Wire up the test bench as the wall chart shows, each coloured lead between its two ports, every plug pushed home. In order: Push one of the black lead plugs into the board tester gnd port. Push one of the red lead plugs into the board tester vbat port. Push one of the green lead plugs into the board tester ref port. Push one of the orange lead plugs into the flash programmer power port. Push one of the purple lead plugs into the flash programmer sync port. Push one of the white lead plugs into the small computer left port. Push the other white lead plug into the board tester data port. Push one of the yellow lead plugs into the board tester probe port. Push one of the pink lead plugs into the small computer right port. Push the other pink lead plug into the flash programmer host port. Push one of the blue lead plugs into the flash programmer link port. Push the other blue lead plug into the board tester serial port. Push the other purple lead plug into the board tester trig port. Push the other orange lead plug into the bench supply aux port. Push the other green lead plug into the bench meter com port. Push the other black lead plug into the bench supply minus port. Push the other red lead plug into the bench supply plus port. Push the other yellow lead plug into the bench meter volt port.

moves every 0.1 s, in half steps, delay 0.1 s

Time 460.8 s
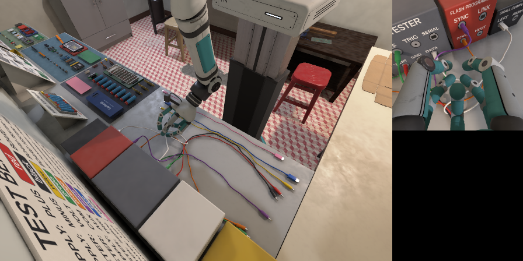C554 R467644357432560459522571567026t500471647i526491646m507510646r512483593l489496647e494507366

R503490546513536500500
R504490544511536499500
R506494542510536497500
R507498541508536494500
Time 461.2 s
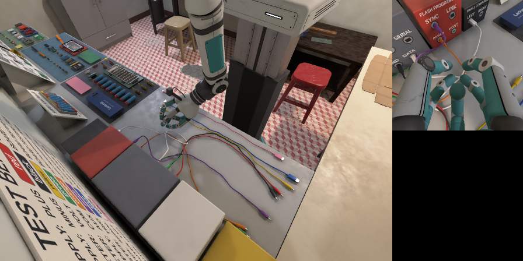C554 R467642367425563483540565565026t500471647i526491646m507510646r512483593l489496647e503503360

R506504538506538494500
R507508534503538492500
R510512533501538492500
R511514536501538492500
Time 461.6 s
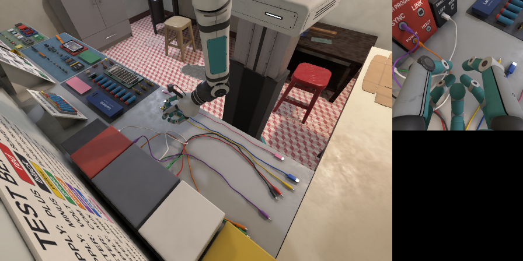C554 R469643375426568506559560554026t500471647i526491646m507510646r512483593l489496647e507501358

R512514534498536493500
R510514533498536493500
R509514535499536491500
R509514535497536490500
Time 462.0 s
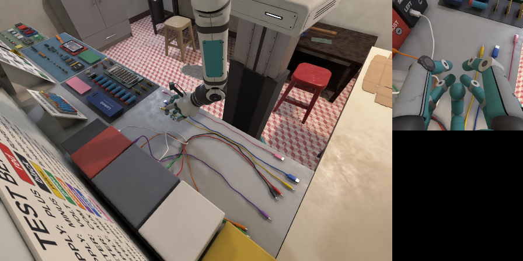C554 R472647382434571524575557535026t500471647i526491646m507510646r512483593l489496647e508501358

R509514535496536492500
R508512530496532494500
R508510526496528494500
R505508521497520497500
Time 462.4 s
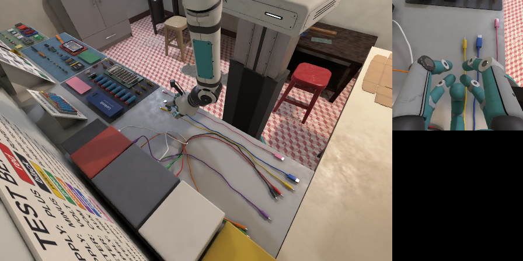C554 R474650389446576537584553514026t500471647i526491646m507510646r512483593l489496647e504501360

R502504513499512497500
hold
R501500504500502500500
hold
